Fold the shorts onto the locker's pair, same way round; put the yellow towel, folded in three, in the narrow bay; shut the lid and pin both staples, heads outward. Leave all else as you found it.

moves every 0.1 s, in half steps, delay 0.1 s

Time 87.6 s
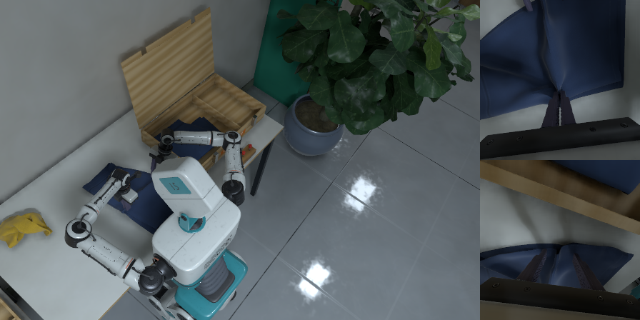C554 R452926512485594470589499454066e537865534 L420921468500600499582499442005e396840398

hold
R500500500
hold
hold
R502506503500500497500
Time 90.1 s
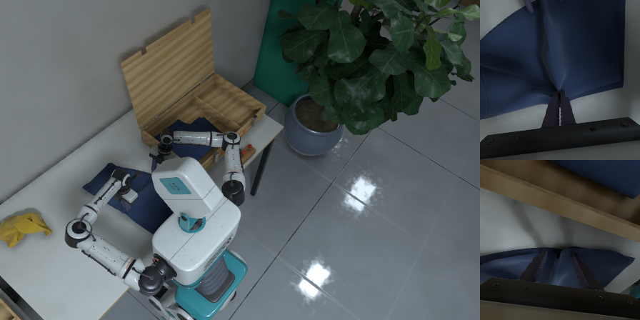C554 R452928513487594468589497454063e536866533 L420921467500600499582499442005e396840398

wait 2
R501508502502500499496
R501508502502500499508
R500510500500500500497
hold
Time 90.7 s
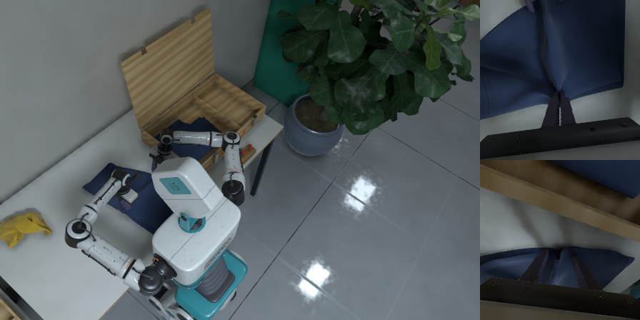C554 R452928513487594469589497454060e536866533 L420921467500600499582499442005e396840398

hold
hold
hold
R503510500500500500497
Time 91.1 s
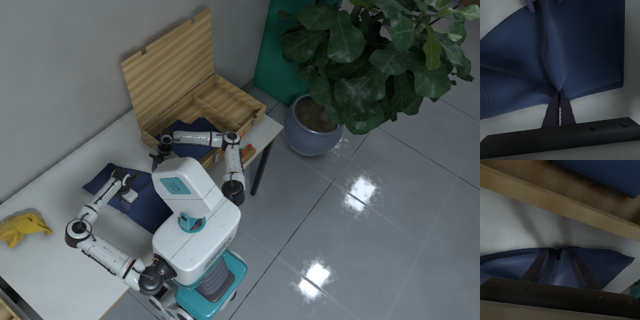C554 R452928513487594468589497454057e536866533 L420921467500600499582499442005e396840398

hold
R501508502502500499497
hold
R501510502501500502497
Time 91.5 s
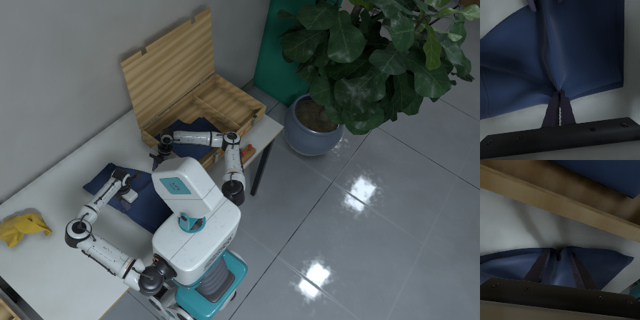C554 R452928513487594468589497454052e536866533 L420921467500600499582499442005e396840398

hold
R501510502500500500497
hold
R498508501502500499497
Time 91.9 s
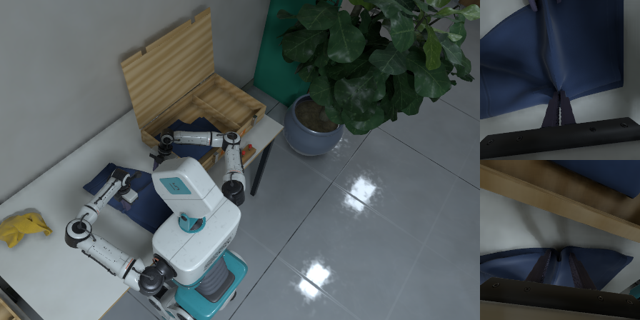C554 R452928513487594468589497454047e536866533 L420921467500600499582499442005e396840398

hold
R501508502501500502497
R501508502
R501510502500500500497
